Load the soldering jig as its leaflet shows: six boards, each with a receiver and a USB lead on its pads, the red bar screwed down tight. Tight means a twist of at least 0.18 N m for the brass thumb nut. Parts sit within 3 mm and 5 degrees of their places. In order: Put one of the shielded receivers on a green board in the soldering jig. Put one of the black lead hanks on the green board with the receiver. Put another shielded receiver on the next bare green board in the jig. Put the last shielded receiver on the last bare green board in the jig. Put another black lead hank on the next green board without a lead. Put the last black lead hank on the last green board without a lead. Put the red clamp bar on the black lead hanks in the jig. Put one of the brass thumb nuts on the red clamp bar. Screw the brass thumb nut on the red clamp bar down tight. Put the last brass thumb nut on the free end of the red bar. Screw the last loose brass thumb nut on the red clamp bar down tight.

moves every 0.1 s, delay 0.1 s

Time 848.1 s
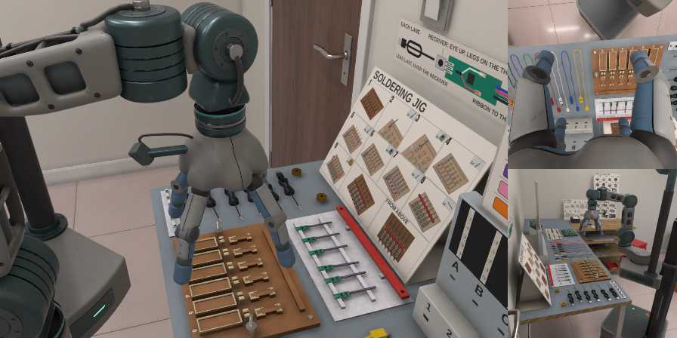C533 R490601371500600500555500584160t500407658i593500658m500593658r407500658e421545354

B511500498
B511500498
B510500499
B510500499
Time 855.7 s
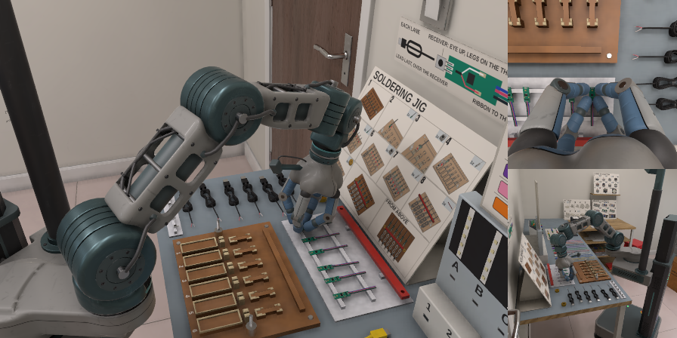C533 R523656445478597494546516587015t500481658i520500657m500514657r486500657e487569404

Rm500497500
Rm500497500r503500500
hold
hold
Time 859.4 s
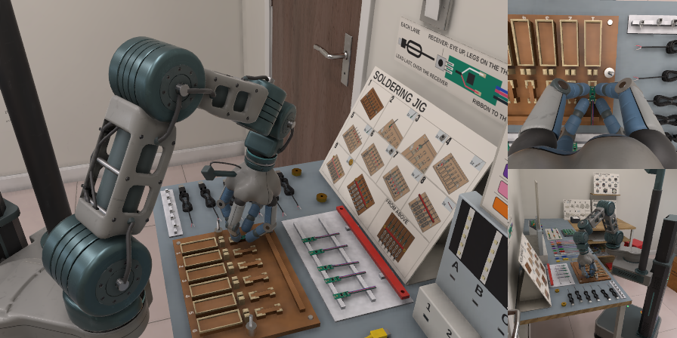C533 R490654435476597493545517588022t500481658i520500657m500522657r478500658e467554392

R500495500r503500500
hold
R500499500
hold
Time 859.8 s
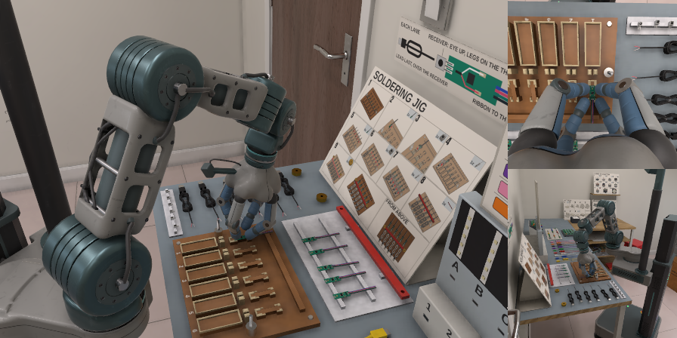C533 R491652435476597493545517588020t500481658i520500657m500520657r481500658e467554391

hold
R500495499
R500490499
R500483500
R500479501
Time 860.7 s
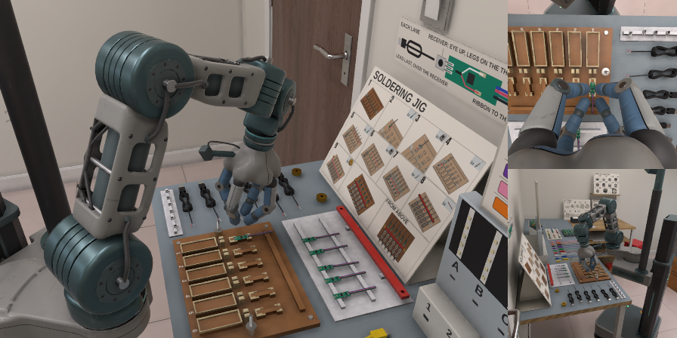C533 R490643435477597493545517588020t500481658i520500657m500520657r481500658e464551389

hold
hold
B499500500
B491500500
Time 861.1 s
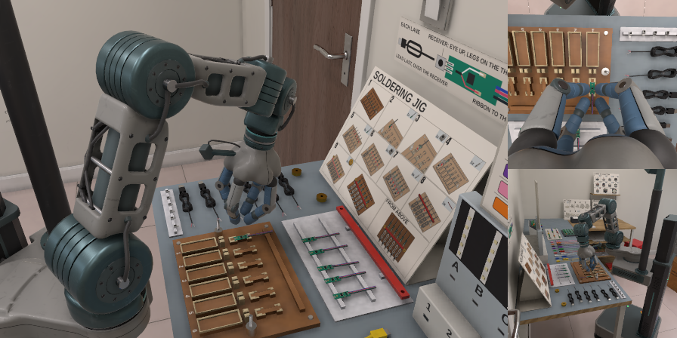C533 R490642435476597493545517588020t500481658i520500657m500520657r481500658e465551389

B478500500
B471500500
B475500501
B487500501
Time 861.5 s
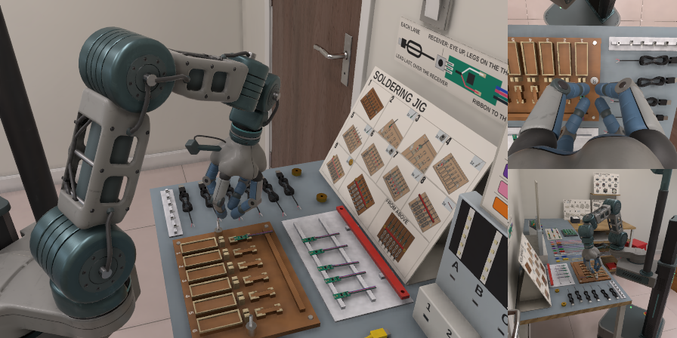C533 R484642440476597493545517588020t500481658i520500657m500520657r481500658e458551393

B497500506
B501500517
B500500531
B500500544
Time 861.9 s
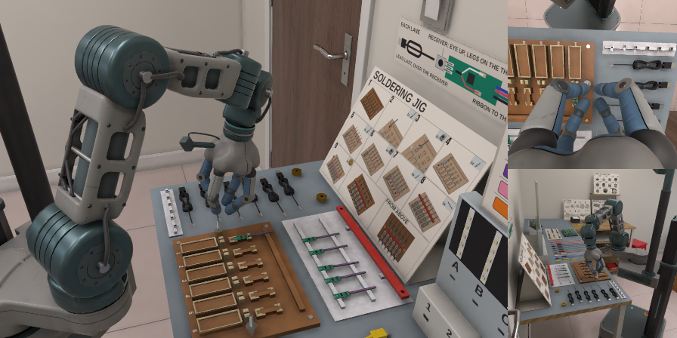C533 R480643445477597493542517589020t500481658i520500657m500520657r481500658e455551396

R499500501 B500500554
B500500562
R499500501 B500500567
B500500572
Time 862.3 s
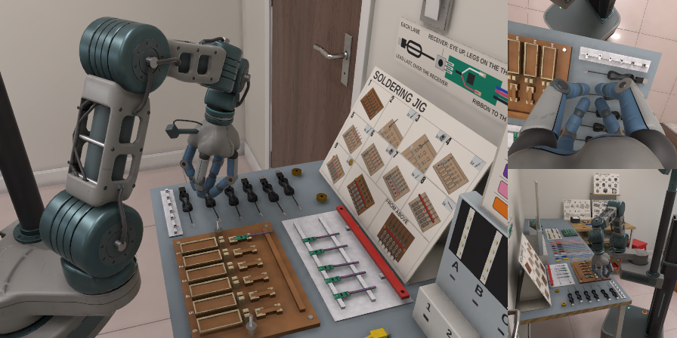C533 R469643461478597489526517595020t500481658i520500657m500520657r481500658e453551408

B500500575
B500500575
B500500573
B500500569
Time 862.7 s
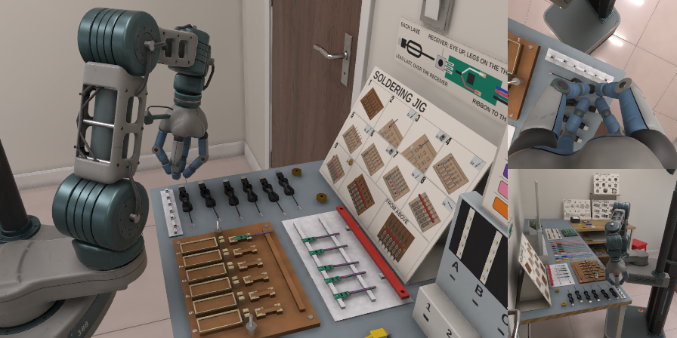C533 R450643479481597484504517598020t500481658i520500657m500520657r481500658e448551424

B500500562
B500500554
B500500544
B500500532
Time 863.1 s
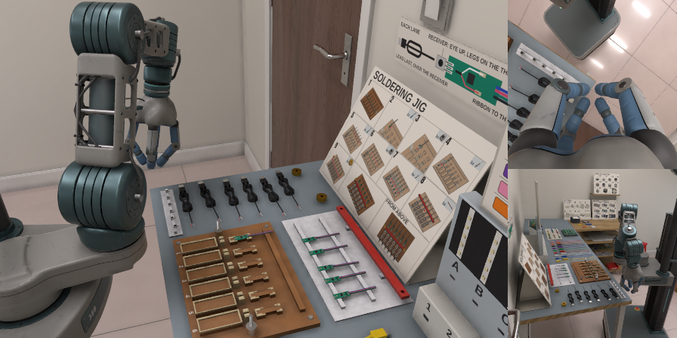C533 R433643490485597481486517598020t500481658i520500657m500520657r481500658e440551436

B500500520
R501500499
hold
R501500499
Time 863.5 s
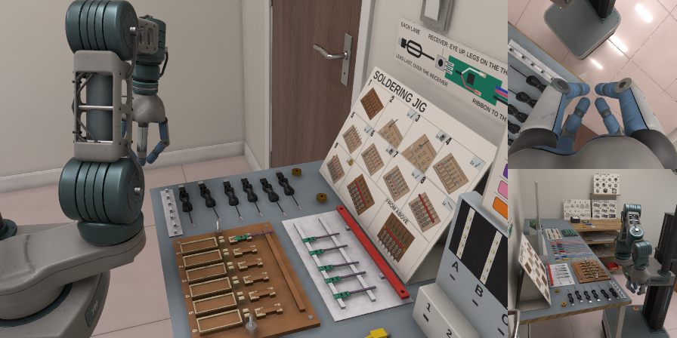C533 R428643493486597480481517597020t500481658i520500657m500520657r481500658e437551440

hold
hold
hold
Rt500496501i505500503m500503501r494500502
Rt500479506i526500507m500521506r470500507
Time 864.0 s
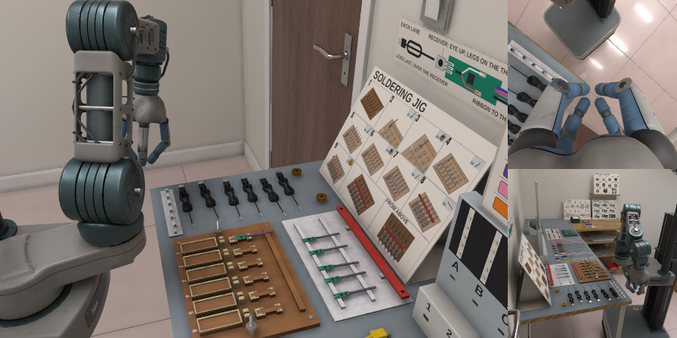C533 R428643492486597480481517597020t500481658i520500657m500520657r481500658e437551440

Rt500455507i569500501m500547507r430500501
Rt500448502i589500484m500557501r411500483
Rt500452494i567500481m500553494r435500480
Rt500469493i534500484r466500483
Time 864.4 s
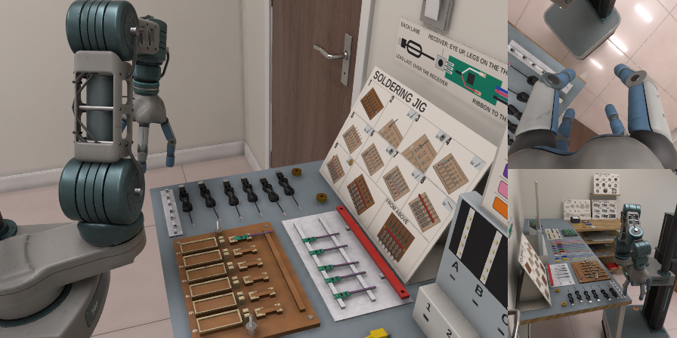C533 R428643492486597480481517597104t500438665i580500662m500560665r418500662e437551440

Rt500484495i519500486r486500490
Ri513500490r490500492
Rr492500494
R502501496501500499500t500511500m500489500r494500495
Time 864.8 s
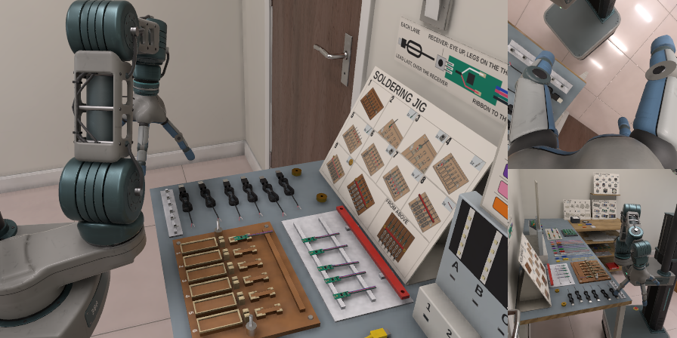C533 R428643492486597480481517597160t500407658i620500641m500592658r382500643e437551440

R507502489502499498500t500512500
R510503482503498497500t500511499m500490499
R513504479504498496500t500510499m500491499r499500499
R513505477504498495500t500512500m500490500
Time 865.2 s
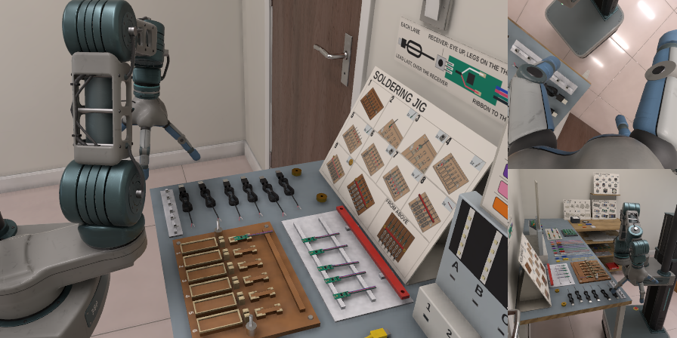C533 R430643489488598482481516597146t500418658i624500638m500583658r377500639e437550435

R513505477504498495500t500513500m500489500
R513505477504498495500t500513500m500489500
R514505477504498495500t500512500m500489500
R514505477504498495500t500512500m500489500
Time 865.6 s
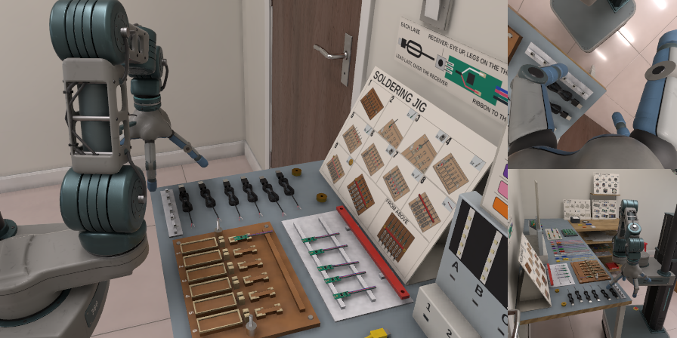C533 R436646480495599488479511597119t500433657i624500638m500571658r376500638e437547423

R513505477504498495500t500512500m500489500
R513505478504498495500t500512500m500489500
R513505478504498496500t500512490m500488500
R513505477504498496500t500512480m500488497
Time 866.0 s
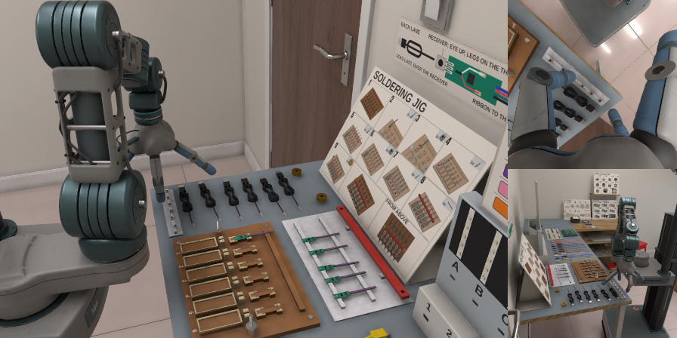C533 R443648469503600495476506597087t500450657i624500638m500556658r376500638e438545411

R513505477504499495500t500513473m500488487
R513506478504499495500t500511481m500488480
R512507480504498495500t500510490m500487474
R510508484503498496500t500509497m500489481
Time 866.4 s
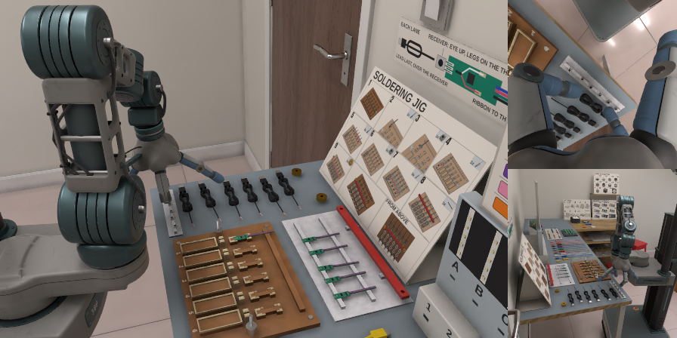C533 R448651460510600501474502596053t500468630i624500638m500540647r376500638e438545400

R506509489t500513499m500490489
R503509494t500512500m500491496
R501509497t500505500m500487499
R500500500t500504500m500487500
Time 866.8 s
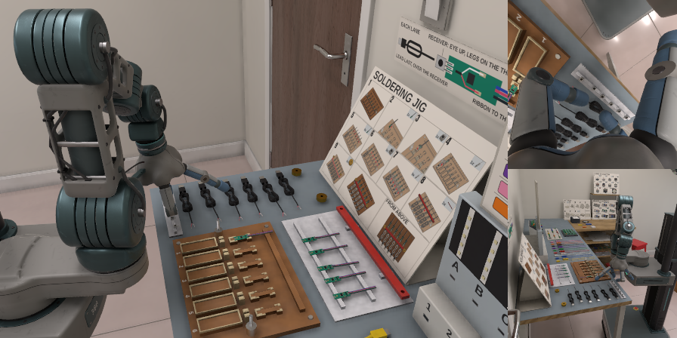C533 R451655454513599504472500596026t500482628i624500638m500527628r376500638e438544396

Rt500502499m500499499r500500501
Rt500504499i496500504m500500498r503500503
Ri494500505m500500498r506500505
Ri494500505r507500506
